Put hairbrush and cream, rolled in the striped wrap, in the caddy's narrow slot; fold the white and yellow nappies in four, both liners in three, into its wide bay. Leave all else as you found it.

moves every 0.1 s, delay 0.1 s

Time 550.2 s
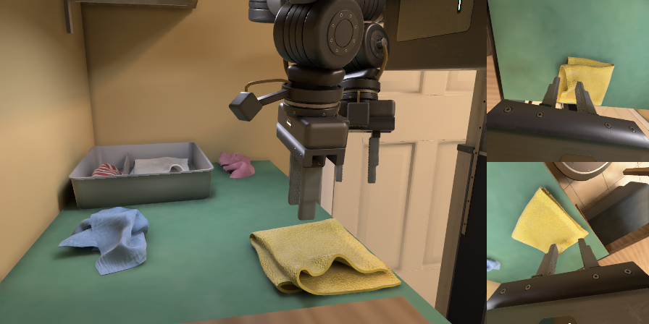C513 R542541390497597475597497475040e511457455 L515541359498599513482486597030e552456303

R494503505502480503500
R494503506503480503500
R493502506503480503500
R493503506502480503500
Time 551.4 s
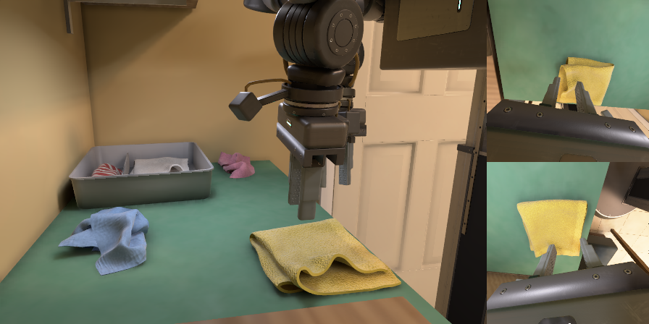C513 R534544396501599485583508555046e510450457 L515541359498599513482486597030e552456303

R493503506502480504500
R493502505502480504504
R493503506502480503500
R493503506503480503500
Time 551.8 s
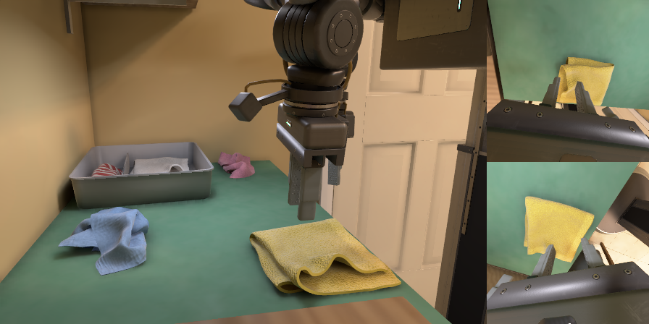C513 R531545398500599488564509576050e510448456 L515541359498599513482486597030e552456303

R493503506503480503500
R493503506503479504500
R493505505502480503503
R493507505502480502500e499506501 Le500501500
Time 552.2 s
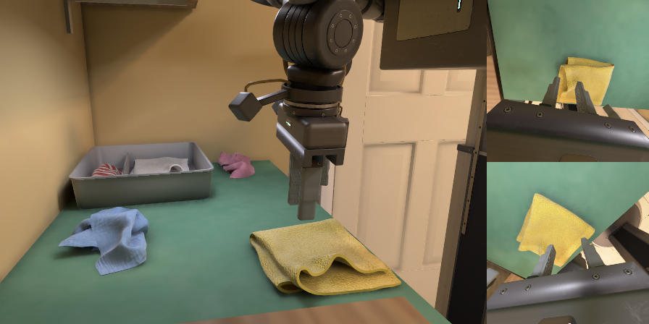C513 R529547400499600491544508589050e511447456 L515541359498599513482486597030e552456303

R493510504503480501500e499511501 Le500500500
R493513504503480500500e499516500
R493515503503479500500e500518500
R493515503502479500500e500517500
